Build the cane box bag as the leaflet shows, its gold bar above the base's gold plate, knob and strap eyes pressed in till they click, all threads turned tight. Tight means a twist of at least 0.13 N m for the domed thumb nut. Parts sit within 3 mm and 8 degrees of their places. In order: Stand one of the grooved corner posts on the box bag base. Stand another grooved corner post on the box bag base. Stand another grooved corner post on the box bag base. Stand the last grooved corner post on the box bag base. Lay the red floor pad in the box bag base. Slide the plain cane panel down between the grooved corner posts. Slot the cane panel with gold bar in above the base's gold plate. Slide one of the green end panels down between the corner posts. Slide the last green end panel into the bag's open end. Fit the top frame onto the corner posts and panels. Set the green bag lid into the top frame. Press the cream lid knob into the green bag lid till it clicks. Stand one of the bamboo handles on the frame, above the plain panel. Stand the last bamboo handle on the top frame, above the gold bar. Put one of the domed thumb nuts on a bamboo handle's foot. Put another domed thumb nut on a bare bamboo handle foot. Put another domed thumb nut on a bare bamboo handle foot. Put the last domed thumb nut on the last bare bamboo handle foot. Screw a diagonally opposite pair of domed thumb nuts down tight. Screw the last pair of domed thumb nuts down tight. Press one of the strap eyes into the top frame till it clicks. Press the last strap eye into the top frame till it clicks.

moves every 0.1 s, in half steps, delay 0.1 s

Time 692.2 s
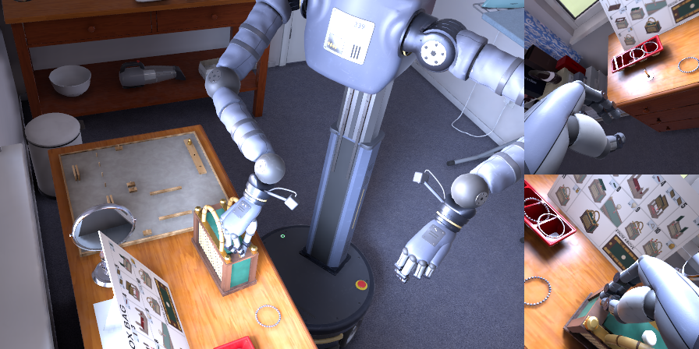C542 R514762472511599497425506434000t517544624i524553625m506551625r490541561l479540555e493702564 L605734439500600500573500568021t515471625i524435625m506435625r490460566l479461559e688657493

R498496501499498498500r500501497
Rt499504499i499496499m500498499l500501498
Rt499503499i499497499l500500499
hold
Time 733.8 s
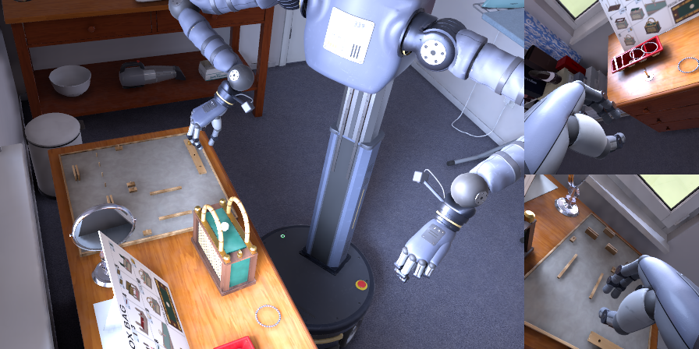C542 R482755566500600500409500459020t515529624i524564625m506565625r490540566l478539559e463679643 L605734439500600500573500568021t515471625i524435625m506435625r490460566l479461559e688657493

R468542598500502500500
R467544597500502500500
R469546596
R468550594500502500500
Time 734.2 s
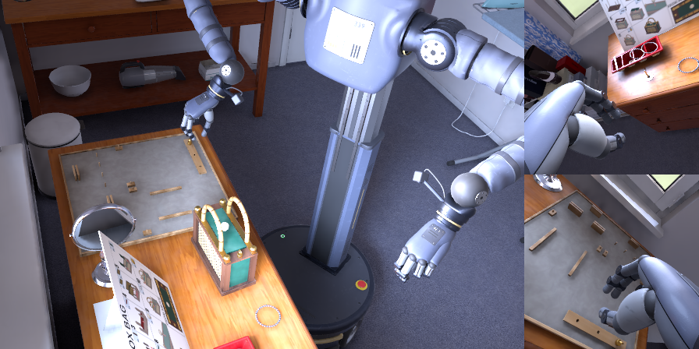C542 R476764588500600500408500460020t515529624i524564625m506565625r490540566l478539559e466668656 L605734439500600500573500568021t515471625i524435625m506435625r490460566l479461559e688657493

R469554591
R472562586500502500500
R475566578
R483564557
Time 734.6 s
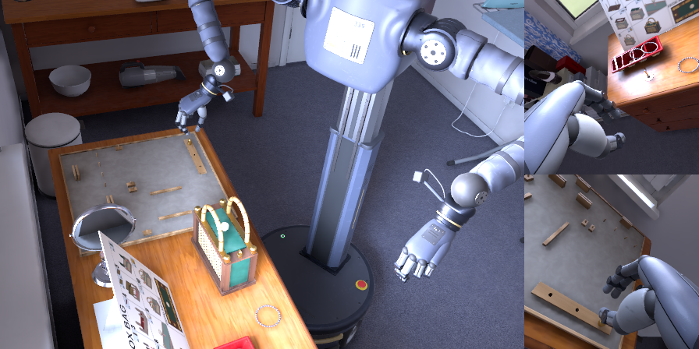C542 R469777607500600500408500461020t515529624i524564625m506565625r490540566l478539559e468666660 L605734439500600500573500568021t515471625i524435625m506435625r490460566l479461559e688657493

R490554533
R495532513
hold
hold
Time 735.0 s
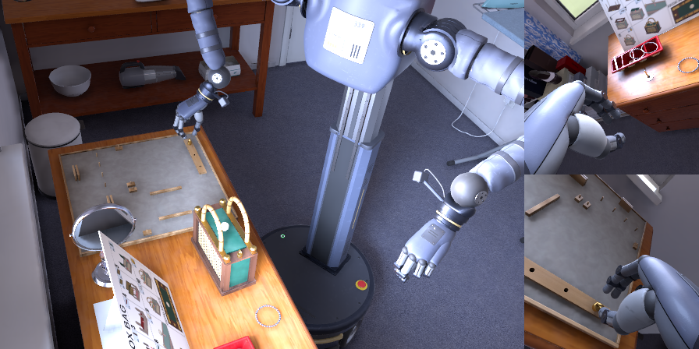C542 R467787614500600500408500461020t515529624i524564625m506565625r490540566l478539559e468670659 L605734439500600500573500568021t515471625i524435625m506435625r490460566l479461559e688657493

hold
hold
hold
R503516501
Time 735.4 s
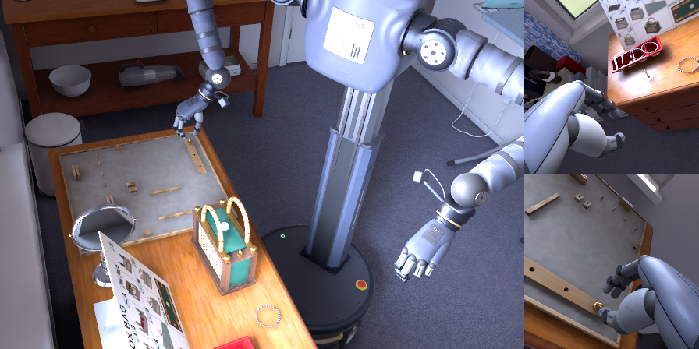C542 R467786614500600500408500462020t515529624i524564625m506565625r490540566l478539559e468670659 L605734439500600500573500568021t515471625i524435625m506435625r490460566l479461559e688657493

R503532503500502500500
R503536503e498532481
R503530501
R499518498
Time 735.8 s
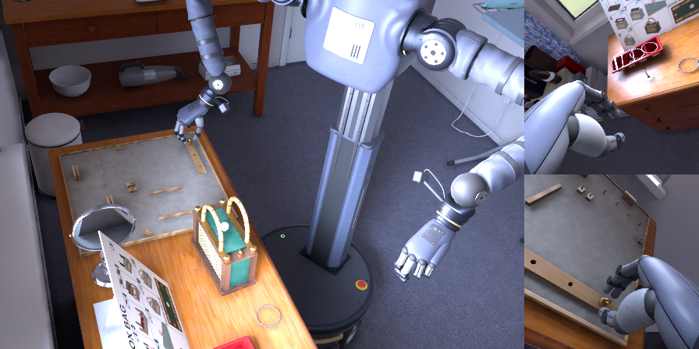C542 R468793614500600500407500462020t515529624i524564625m506565625r490540566l478539559e468676656 L605734439500600500573500568021t515471625i524435625m506435625r490460566l479461559e688657493

hold
hold
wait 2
Rt500503501i500497501m500496500
Rt500504501m500495500
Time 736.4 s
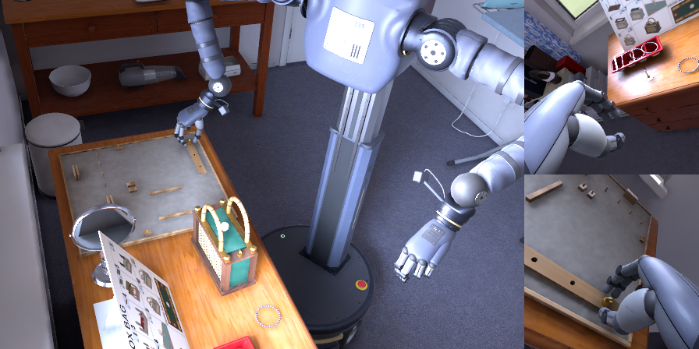C542 R468794614500600500407500462020t515529624i524564625m506565625r490540566l478539559e468676655 L605734439500600500573500568021t515471625i524435625m506435625r490460566l479461559e688657493

Rt500505500i500495500m500495500
Rt500506500i500493500m500495500
Rt500506500i500494500m500495500
Rt500503500i500494500m500494500
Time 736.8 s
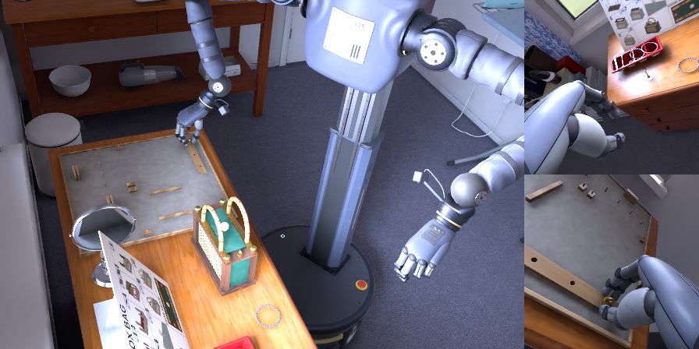C542 R468794614500600500407500462008t515535625i524558626m506559626r490540566l478539559e468676655 L605734439500600500573500568021t515471625i524435625m506435625r490460566l479461559e688657493

Rt500504499i500497499m500498499
Rt501508497i499496498m500497498r500500499l501500499
Rt501512496i499496498m500496497r500500497l501500497
hold
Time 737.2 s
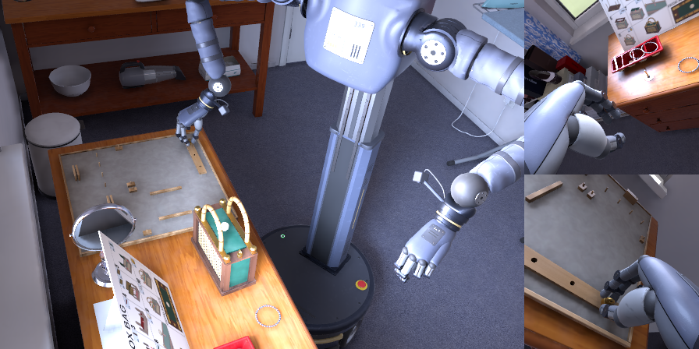C542 R468794614500600500407500462006t515536625i524556626m506558626r490540565l479539559e468676655 L605734439500600500573500568021t515471625i524435625m506435625r490460566l479461559e688657493

Ri499494499m500494498r500500497l501500497
Ri499494498r500500497
Rl500500498
R500496500i498495498m499494497r500500497l500500498
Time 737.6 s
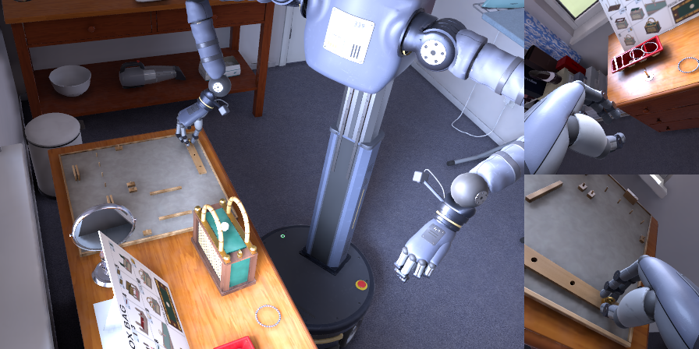C542 R468794614500600500407500462005t515536625i525555626m507557626r490540561l479539555e468676655 L605734439500600500573500568021t515471625i524435625m506435625r490460566l479461559e688657493

R501480497
R502460490r500501497l500501498
R507446466
R515442439500498500500
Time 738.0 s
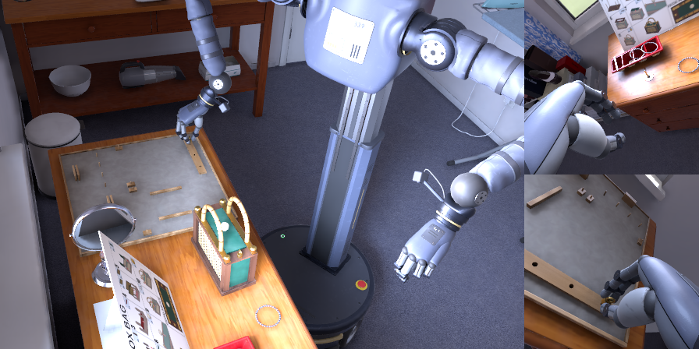C542 R468788613500600500407500462005t515536625i524556626m506557626r490541558l479540553e468672657 L605734439500600500573500568021t515471625i524435625m506435625r490460566l479461559e688657493

R519450418r500501499l500501499
R521460406500498500500
R523466401500496500500
R523468401r499501499l500501499
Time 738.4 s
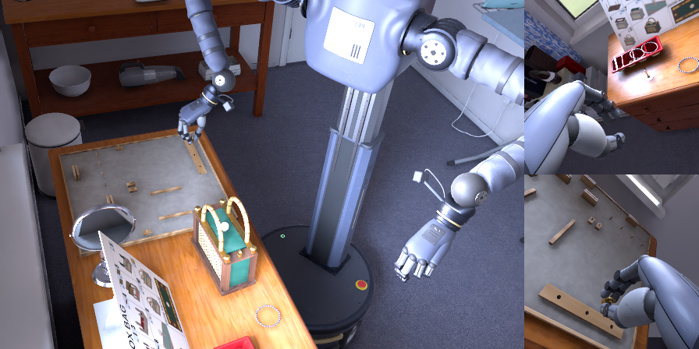C542 R472778594500600500408500461005t515536625i524556626m506557626r490542557l478541552e466674653 L605734439500600500573500568021t515471625i524435625m506435625r490460566l479461559e688657493

R523472401500498500500e486538447
R525474400500496500500
R522474399500496500500
R524476398
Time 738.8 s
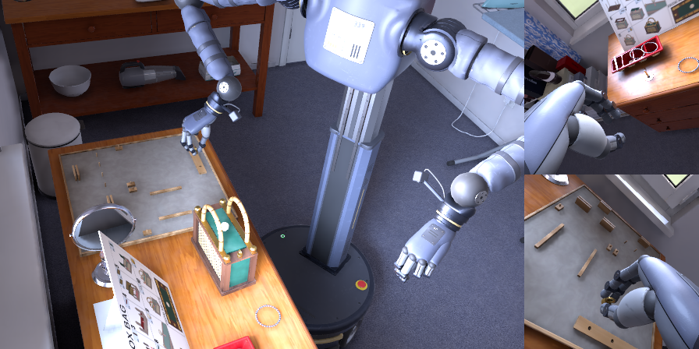C542 R478772572500600500409500458005t515536625i524556626m506557626r490542556l478542551e464683640 L605734439500600500573500568021t515471625i524435625m506435625r490460566l479461559e688657493

R523478397500496500500
R524480398e499536416
R524480398500496500500
R524480398
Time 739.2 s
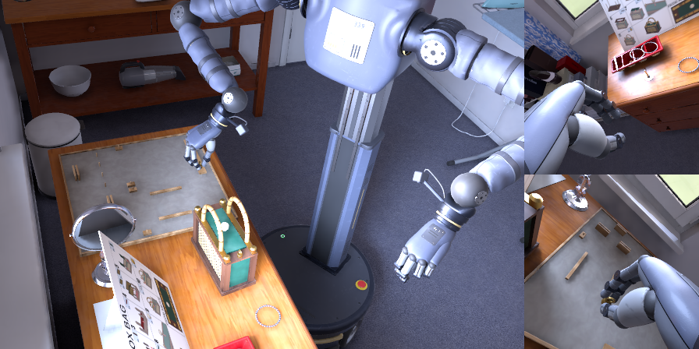C542 R483767550500600500410500456005t515536625i524556626m506557626r490542556l478542551e464692622 L605734439500600500573500568021t515471625i524435625m506435625r490460566l479461559e688657493

R524482398498498501500
R524484398498498501500e515520409
R523486401
R522488408500498500500
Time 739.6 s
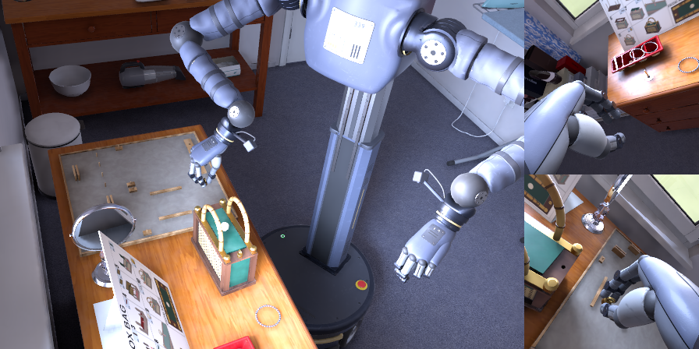C542 R488763527500600500411500455005t515536625i524556626m506557626r490542556l478542551e467697602 L605734439500600500573500568021t515471625i524435625m506435625r490460566l479461559e688657493

R518494429
R512500451
R505500476
hold
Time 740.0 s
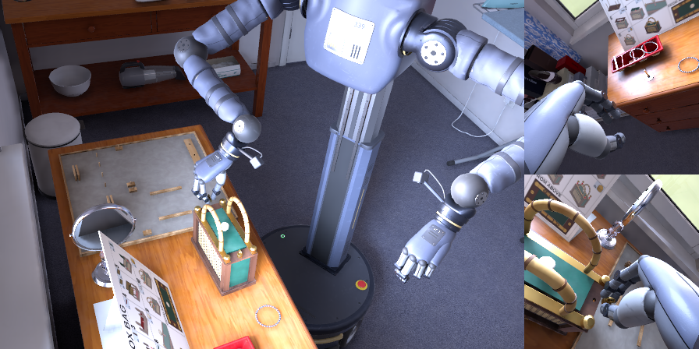C542 R491762513500600500411500454005t515536625i524556626m506557626r490542556l478542551e471699592 L605734439500600500573500568021t515471625i524435625m506435625r490460566l479461559e688657493

hold
hold
hold
hold
